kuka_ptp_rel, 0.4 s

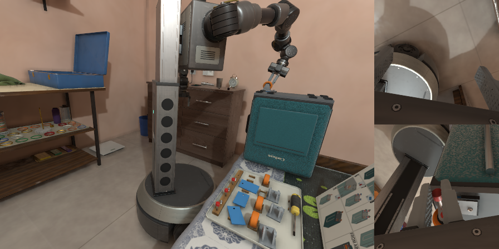R joints 109 -11 -136 58 -66 64 -69, 539 -41 921, -42 1 -91, 64 -71 -30, 14. L joints 56 96 -124 123 -26 -26 11, 131 525 674, 0 0 -100, 100 4 0, 110. Torso joints 673. Base. Camera -270 -944 959, 29 91 -29, 96 -28 6

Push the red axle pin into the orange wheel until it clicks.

R: PTP_REL {A1 0.14, A2 1.98, A3 2.07, A4 2.82, A5 -0.43, A6 -2.43, A7 0.79}
R: GRIP(0.0)
L: PTP_REL {A1 0.05, A2 0.00, A3 0.11, A4 0.17, A5 -0.24, A6 -0.17, A7 0.18}
